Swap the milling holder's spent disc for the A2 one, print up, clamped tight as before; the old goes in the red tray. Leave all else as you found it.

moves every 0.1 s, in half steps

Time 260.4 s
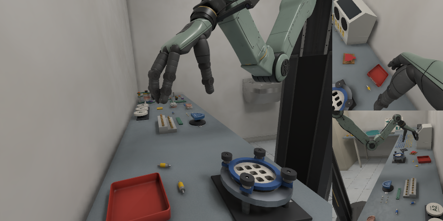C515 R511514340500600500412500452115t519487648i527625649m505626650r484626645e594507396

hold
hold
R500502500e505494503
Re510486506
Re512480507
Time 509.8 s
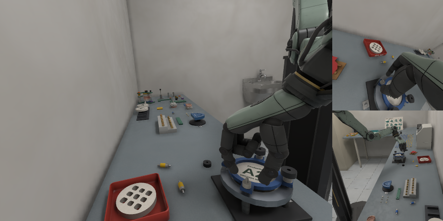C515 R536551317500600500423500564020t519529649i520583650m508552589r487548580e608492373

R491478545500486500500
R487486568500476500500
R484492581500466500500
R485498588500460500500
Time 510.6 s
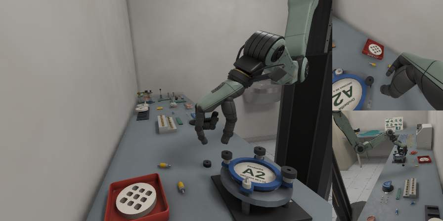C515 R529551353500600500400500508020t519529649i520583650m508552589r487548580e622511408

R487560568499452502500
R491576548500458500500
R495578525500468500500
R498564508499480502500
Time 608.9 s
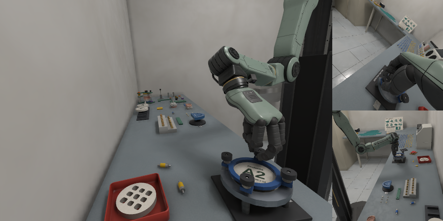C515 R555556341500600500528500404016t520539648i531575650m507574650r487549576e615510411

Rr500500497
Rr500500497
Rt501518494m500492497r500500497
Rr500501497
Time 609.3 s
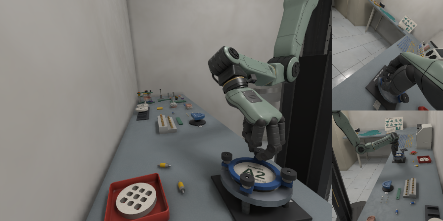C515 R555556341500600500528500404016t520539648i531575650m507573649r487549573e615510411

R500498500500512500500
R500498500500534500500r500501497
R503500499502554501500
R501498498501568503500
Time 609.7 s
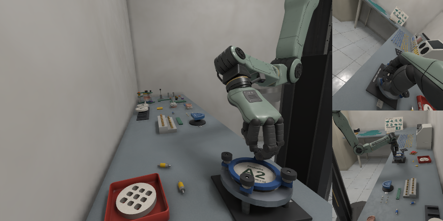C515 R556556341501600501504501400015t517539648i531574650m507573649r487550569e621512415

R500498500499572502500t505519494i498491497m500491497r500501498
R500500500499568502500i498492497
R500500500500566500500t506518495r499502499
R498498499500562500500t507519494i498492497
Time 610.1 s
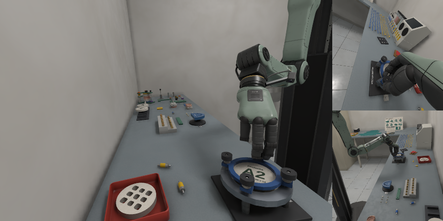C515 R556556341501600500453500412015t516539648i531573649m507574650r486551567e633515420

R498498499502560501500t508522493i498490497m500489495
R498498499501560503500t509526491i497489496m500488494
R498498499499560502500
R500498500500560500500
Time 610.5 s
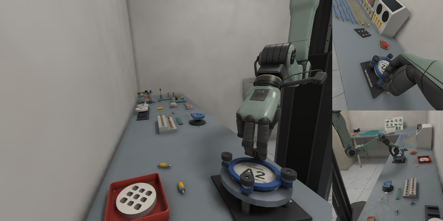C515 R556556340500600500419500441014t514539648i531572649m508574650r486552567e637515422

R497498501500552500500t512526491m500487495
R497498501500536500500
R500500500500494500500
Rt515527490m499486494
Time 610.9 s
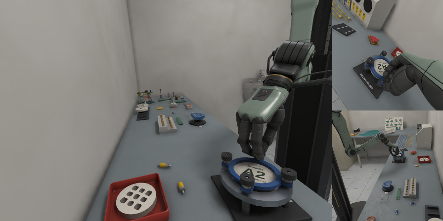C515 R556556340500600500409500458015t513539648i531573649m509574650r486552567e637515421

hold
R500500500
hold
R500500500500504500500t515527490i498488496
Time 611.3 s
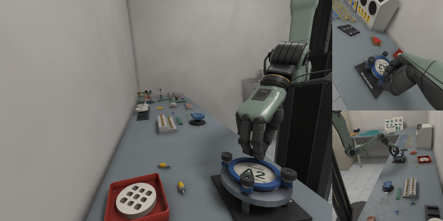C515 R556556340500600500411500455015t514539648i531573649m508574650r486552567e637515421

R500500500500518500500
R502500501500534500500
R500500500500548500500
R501500498501554498500
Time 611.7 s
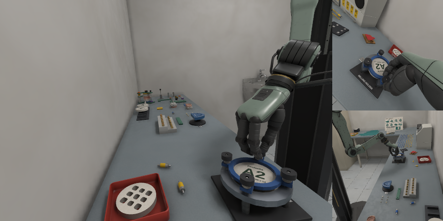C515 R556556341500600499403500477014t515540648i532574649m508573650r486552567e637515419

R502498497501554498500t516527490i497487495
R501498494500548500500t513521493i497488496m499493497
R501498494502530501500t506508498i498495498m500498499
Rt501499500i499500500m500501500
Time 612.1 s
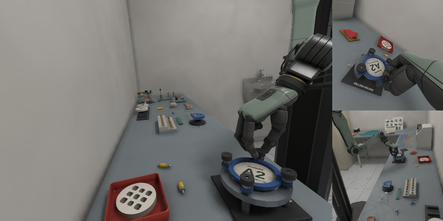C515 R556556341500600500400500509013t512541647i532575650m508571649r486552567e634514414

R500498496500504500500i500501500m501501500
Rt503498500m500501500
Ri500501500m500501500
Rt503498500i500502500m500503500
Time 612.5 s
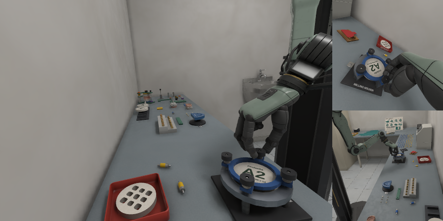C515 R556555341499600500401499510018t513537647i532577650m508573649r486552567e634514413

Rt504494501i499506500m500508500r500499503
Rt505492501i499507500m500510500r500499506
Rt504494501i499504500m500508500r500499506
Rt502498500i499500500m500503500r501499506
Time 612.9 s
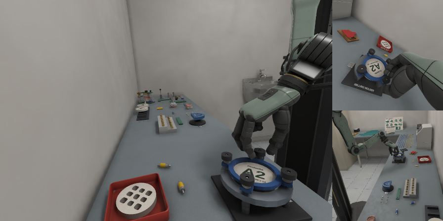C515 R556555340499600500401499510033t518530648i531583650m508583649r486551573e633514413

Rt501500500m500499500r501499505
Ri500499500r501498505
Rr500498504
hold
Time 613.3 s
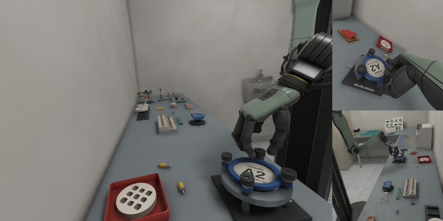C515 R556555340500600500401500510032t519530648i531582650m508582649r487549579e633514413

hold
R500488500
R500474500t500497500i500503500m500503500
R500466500t500494500i500506500m500506500
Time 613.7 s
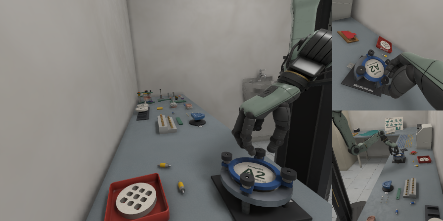C515 R556553340499600500401499510033t519530648i531582650m508582649r487548580e633514412

R501464498501496498500t500491500i500509500m500509500
R508454493501472498500t501489500i500511500m500511500
R516446488500444500500t501489500i500511500m500511500
R522452485500430500500t500489500i500511500m500511500
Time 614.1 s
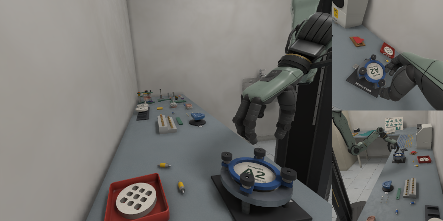C515 R558543339500600500401500488058t520518648i531595650m508595649r487548580e634514414

R528460479500424500500t500490500i500510500m500510500
R533466475498422499500
R535468471498424499500t500496500
R533472475498438499500
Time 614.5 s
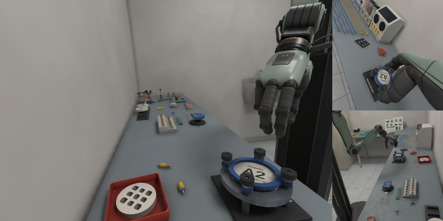C515 R565534334500600500424500435077t519508648i531604650m508604649r487548580e634514417

R528476479499454497500
R517486487501474498500
hold
hold
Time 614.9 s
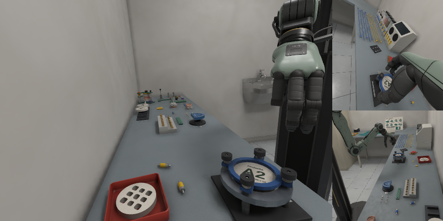C515 R569531331500600501441500420078t519508648i531604650m508605649r487548580e632514415

R500500500498500499500
hold
hold
hold
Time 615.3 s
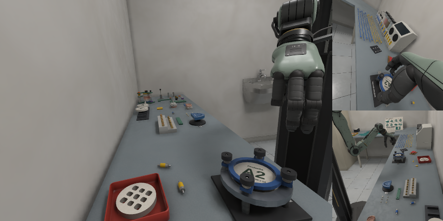C515 R569531330500600500441500420078t519508648i531604650m508605649r487548580e632514415

hold
hold
hold
hold
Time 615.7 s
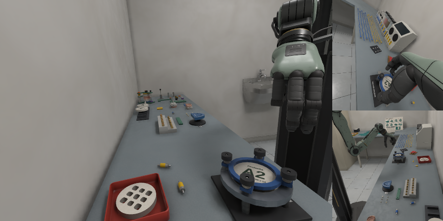C515 R569531330500600500441500420078t519508648i531604650m508605649r487548580e632514415

hold
hold
hold
hold
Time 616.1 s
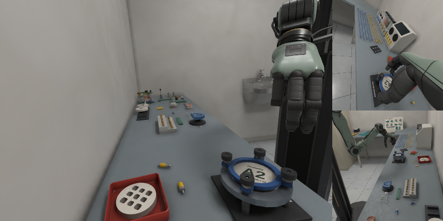C515 R569531330500600500441500420078t519508648i531604650m508605649r487548580e632514415

done
